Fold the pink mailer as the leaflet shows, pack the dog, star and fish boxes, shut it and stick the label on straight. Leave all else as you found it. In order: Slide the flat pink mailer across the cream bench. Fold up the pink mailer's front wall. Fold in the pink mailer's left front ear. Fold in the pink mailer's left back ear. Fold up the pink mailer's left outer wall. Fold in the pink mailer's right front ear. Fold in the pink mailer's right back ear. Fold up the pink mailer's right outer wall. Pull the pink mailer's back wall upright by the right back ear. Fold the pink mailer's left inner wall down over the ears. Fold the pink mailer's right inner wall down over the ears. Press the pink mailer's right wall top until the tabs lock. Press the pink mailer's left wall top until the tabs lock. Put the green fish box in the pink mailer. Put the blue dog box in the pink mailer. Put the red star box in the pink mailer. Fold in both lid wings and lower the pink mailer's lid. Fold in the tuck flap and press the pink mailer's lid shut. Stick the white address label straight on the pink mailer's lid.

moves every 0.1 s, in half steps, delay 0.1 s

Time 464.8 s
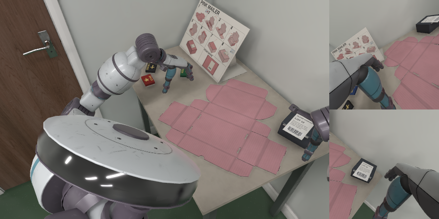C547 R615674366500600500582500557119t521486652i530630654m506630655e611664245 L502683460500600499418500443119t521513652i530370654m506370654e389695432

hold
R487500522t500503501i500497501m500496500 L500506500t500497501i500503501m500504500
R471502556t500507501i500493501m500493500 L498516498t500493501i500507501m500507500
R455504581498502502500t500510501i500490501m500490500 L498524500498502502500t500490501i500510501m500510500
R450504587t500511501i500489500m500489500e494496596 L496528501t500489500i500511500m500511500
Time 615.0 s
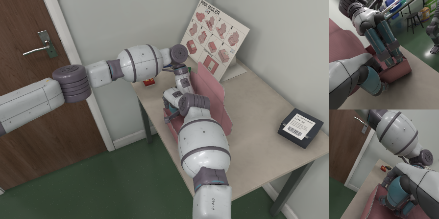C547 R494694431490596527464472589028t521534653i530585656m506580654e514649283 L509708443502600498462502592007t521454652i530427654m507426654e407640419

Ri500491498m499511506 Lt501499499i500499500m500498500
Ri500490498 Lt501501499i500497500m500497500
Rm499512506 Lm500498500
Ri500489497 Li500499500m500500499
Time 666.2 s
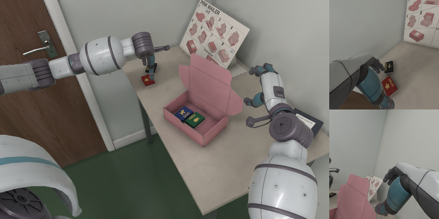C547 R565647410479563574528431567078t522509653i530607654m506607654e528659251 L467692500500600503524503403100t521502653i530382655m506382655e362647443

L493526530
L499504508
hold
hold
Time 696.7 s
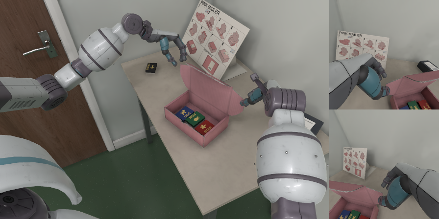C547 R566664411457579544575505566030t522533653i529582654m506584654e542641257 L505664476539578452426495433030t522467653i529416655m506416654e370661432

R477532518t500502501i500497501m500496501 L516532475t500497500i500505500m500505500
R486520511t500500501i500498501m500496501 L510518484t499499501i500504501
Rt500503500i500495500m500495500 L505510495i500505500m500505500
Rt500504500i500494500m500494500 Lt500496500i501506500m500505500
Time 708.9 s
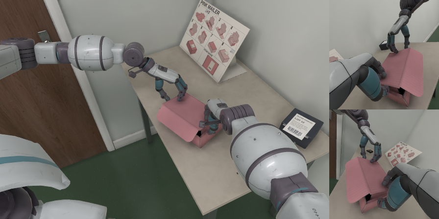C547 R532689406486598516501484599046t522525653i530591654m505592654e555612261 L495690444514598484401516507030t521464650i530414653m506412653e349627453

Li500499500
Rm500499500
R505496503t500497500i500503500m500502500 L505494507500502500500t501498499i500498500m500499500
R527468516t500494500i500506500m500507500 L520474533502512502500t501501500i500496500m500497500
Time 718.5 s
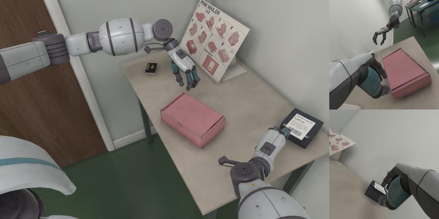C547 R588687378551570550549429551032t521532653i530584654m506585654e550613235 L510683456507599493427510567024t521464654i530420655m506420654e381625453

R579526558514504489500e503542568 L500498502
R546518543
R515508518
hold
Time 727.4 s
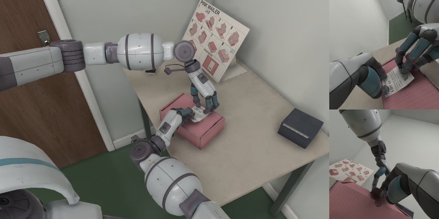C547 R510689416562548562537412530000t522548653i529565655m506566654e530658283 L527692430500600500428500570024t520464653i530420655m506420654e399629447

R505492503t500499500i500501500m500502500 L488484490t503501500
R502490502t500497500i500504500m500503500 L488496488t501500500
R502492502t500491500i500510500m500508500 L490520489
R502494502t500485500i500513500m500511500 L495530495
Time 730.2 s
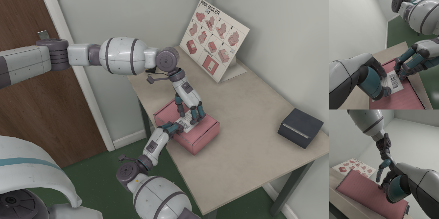C547 R496698402561549562535413535000t526571638i530583654m506582655e526663275 L510688416500600500429500570038t525472653i530412655m506415654e383628452

R524466437t492448510e527468443 L441460560t496505500m500491500
R535460443t491453505e531460442 L441466562m500494500
R538450445t496480501e531454442 L440468565m500498500
R531448442t500503500e529454441 L437468563m500501500
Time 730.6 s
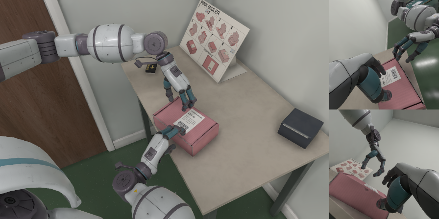C547 R498690389561550562535413535061t521514653i530596655m505596655e532657264 L500677427501600500429501570057t522480653i530404655m506403654e371622456

R527448443t501512500e527454441 L435466561
R526452447e521456444 L438470555
R519470466 L461484535
Rt500502500 L488498514
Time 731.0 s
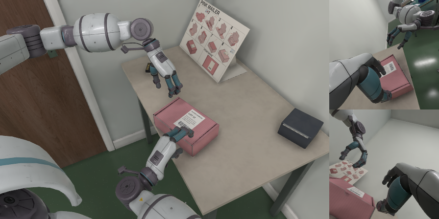C547 R504679377561550562535413536058t521518653i530596655m505596655e537647251 L487670439501600500429501570057t522481653i530404655m506404654e358617457

L502506502
hold
hold
hold
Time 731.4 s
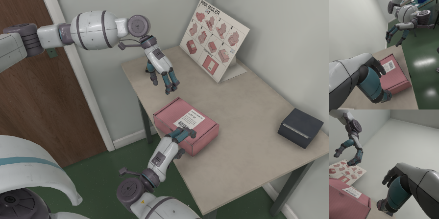C547 R505678376561550562535413536056t521519653i530596655m505596655e538646249 L486669441500600499429501570057t522481653i530404655m506404654e357616458

R498502498 L497502496
R498504498 L497504496
L498504498
hold
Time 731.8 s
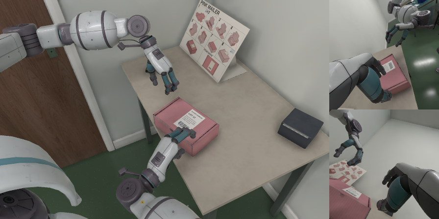C547 R505678376561550562535413535056t521519653i530596655m505596655e538646249 L485669441500600500429500570057t522481653i530403655m506404654e357616458

hold
hold
R484522511500502500500t500503500i500496500m500496500 L525516478500502500500t500496500i500504500m500503500
R467544524t500507500i500493500m500493500 L549530455t500493500i500508500m500507500
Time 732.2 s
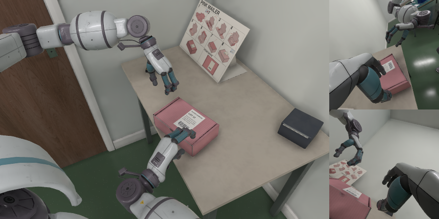C547 R505678376561550562535413535056t521519653i530596655m505596655e538646249 L485669441500600500429500570057t522481653i530404655m506404654e357616458

R460556529500502500500t500510500i500490500m500490500e470552550 L561542441500504500500t500490500i500511500m500510500e562524494
R462554529500504500500t500511500i500489500m500489500e472546549 L562536445502504500500t499489500i500511500m500511500e562518494
R460552529t500510500i500489500m500489500 L560536444500504500500t499490500i500506500m500506500e563520490
R460552529498502500500t500510500i500494500m500494500 L558536444500504500500t500497500i500506500m500505500
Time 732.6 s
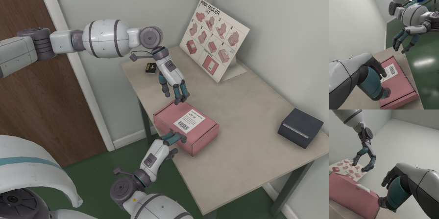C547 R497689382563549560536413534034t521530653i530584655m505584655e532655258 L498677429500600500430500572034t521470653i530416655m506415654e368620456

R463550534498502500500t500503500i500495500m500495500 L558538444t500497500m500504500
R468550540500504502500t500503500i500497500 L558540446500502498500t500497499i500504499m500501500
R475546547t500500499i500498500m500499500e466536550 L547552456500504498500t501487497i500509498m500504499
R484540549498502500500t500505499i500496499m500498499e474526551 L531562468t500498500i500499500m500501500
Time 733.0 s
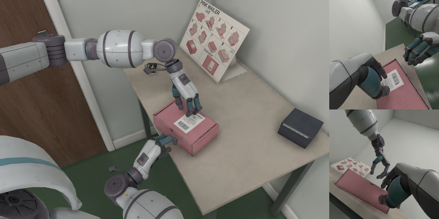C547 R490699389564549559537413533022t521536653i530578655m506578655e524665267 L509684418500600499432500573025t521465653i530421654m506419654e381626453

R499524545498502500500t500502500i500499500m500499500e486512539 L516556485t500496499i500503499m500502499
R510512533t500502500i500498500m500498500 L505538495t499505502i500495501m500499501
R511504516t500505499i500497499m500498499 L500518500t500504501
Rt500500501i500501500m500501500 Lt498505501
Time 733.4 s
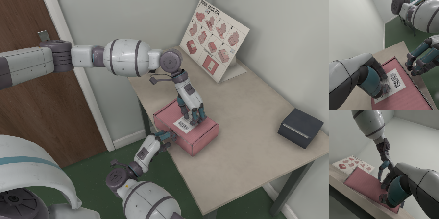C547 R490704398565550558537413533017t522539653i530576655m506577655e521668276 L513693415500600500433500574019t523460652i530422654m506420654e386630450

R502502502t500499500m500501500 L498520498t499506501i500497501
Rt500498501 L498520500t499506501
Rt500499500 Li500496501
Lt499506502i500495501m499497501
R505498503 Lt499507502
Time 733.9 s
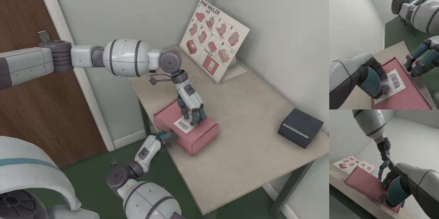C547 R490704398564550558537413534018t521539653i530577655m506577654e521668276 L513693415500600500433500574020t522462652i530422654m506421654e386630450

R505498505 Li500494501
R505498505 Lt498508502
Lt498508502
Lt498509502m500498501
hold
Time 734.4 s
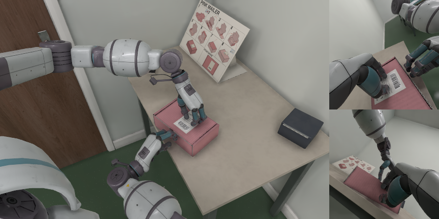C547 R490704398564550558537413534018t521539653i530577655m506577654e521668276 L513692415500600500433500574023t522462653i530419654m505420654e387630450

R505500503 L496520503t498510501
R510500509 L496518503i501498501m501498501
R517502515 L494516503
R524502522 Lt498510502i501499501
R529502526e510490513 L492516501i500499501
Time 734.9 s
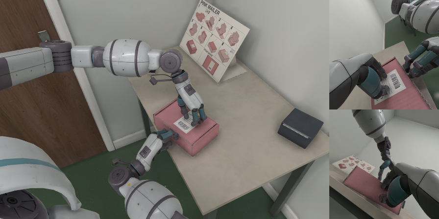C547 R492703399564550558537413534017t521539653i530575654m506576654e521668276 L513692415500600500433500574026t521465653i530418655m506419655e386630450

R533502529i500504501e511488516 Lt502501500i500502500m500501500
R535504531i500506502m500504502e509490515 L494518501t504491499i499505499m500503499
R533504527i500507502m500505502e506492511 L494518501t505488498i500505499
R526504522i500508502m500506502e506494509 L494516501t504491499i500503499
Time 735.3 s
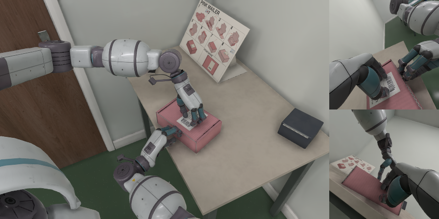C547 R496703403564550558537413533014t521539653i530573653m506574653e523666278 L512692415501600500433500574029t517469653i530420655m506419655e386631450

Ri500508502m500505502 L496514499t505496500
Ri500509502m500505502 Li500498500
Lt503502500m500499500
Ri501509502
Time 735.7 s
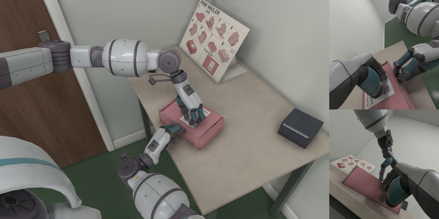C547 R499704405564550558537413534016t521539653i530575654m506577654e523666279 L512693415500600501433500574018t518460652i530423654m506421654e385631450

Ri501508502
Lt502503501
Ri500507502 Lt502502501
R500500498 L496498501t502500501
R490500491t500499500i500508502m500503501 L496478501e497484509
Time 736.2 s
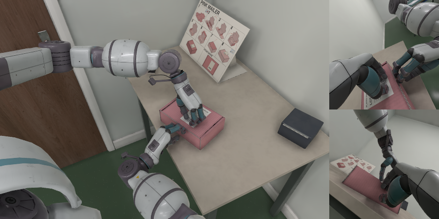C547 R499704406564550558537413534019t521539653i530577654m506579655e523666279 L512693415501600500433500574019t519461652i530423654m506421654e385631450

R475496472t500495500i500510501m500504500 L493452507t501503501i500497501m500498501e492472513
R457488450t500492500i500507499m500505499 L486430514t500510501i500490501m500491501e487464516
R465474437t500489500m500507499 L468432528t500517500i500484500m500485500
R489462435t500489500i500505499m500509499 L453448544t500516500i500485500m500486500
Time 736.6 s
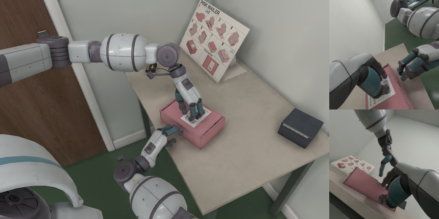C547 R494702400564550558537413534030t521535653i530588656m506583655e523666276 L510684417500600500433500574025t521464653i530418655m506418655e384626452

R512450439t500489500i500507499m500511499e530472450 L443464558
R523446441t500492500m500508500e536464449 L443468562
R527444445i500504500e534460448 L441468560
R529444442e531458444 L441466558
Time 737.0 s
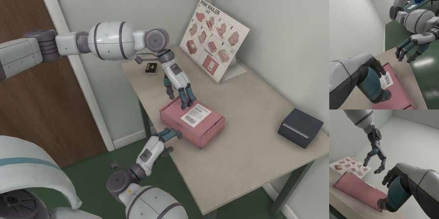C547 R494693387564550558537414534052t521522653i530595654m506595654e528661266 L500675427501600500433501574055t521479653i530404655m506404655e372621456

R529444442e529456442 L441466558
R527448443e527458443 L440470556
R520460460e517470459 L458478541
R509482482e507486483 L483490519
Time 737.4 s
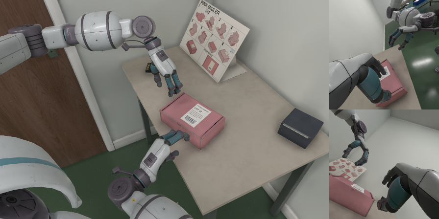C547 R500681375564551558537414534055t521520653i530596655m506596655e534652253 L487668439501600500433501574056t521480653i530404655m506404655e360616458

L498502502
hold
hold
hold
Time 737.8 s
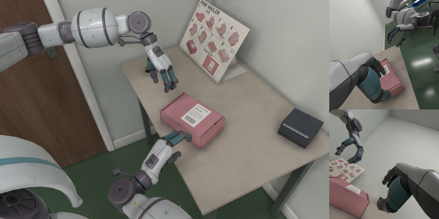C547 R502679373564550558537414534055t521520653i530596655m506596655e535650251 L485667442500600500433501574056t521480653i530404655m506404655e358615458

R498500498 L500500500
R498502498 L500500502
R498502498
hold
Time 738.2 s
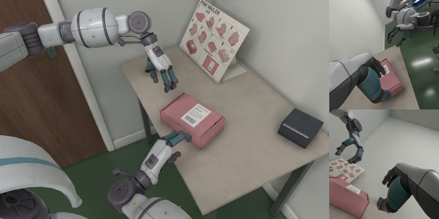C547 R501679373564550558537413534055t521520653i530596655m506596655e535651251 L485666442500600500433500574056t521480653i530404655m506404655e359615458

L500500500
hold
hold
hold
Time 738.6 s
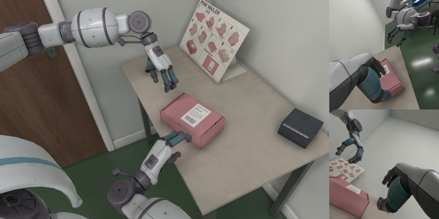C547 R501679373564550558537413534055t521520653i530596655m506596655e535651251 L485666442500600500433500574056t521480653i530404655m506404655e359615458

hold
hold
hold
hold
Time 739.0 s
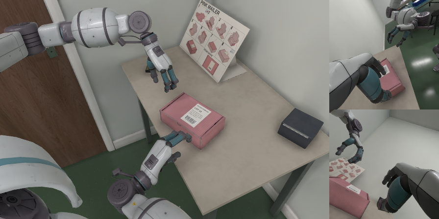C547 R501679373564550558537413534055t521520653i530596655m506596655e535651251 L485666442500600500433500574056t521480653i530404655m506404655e359615458

done
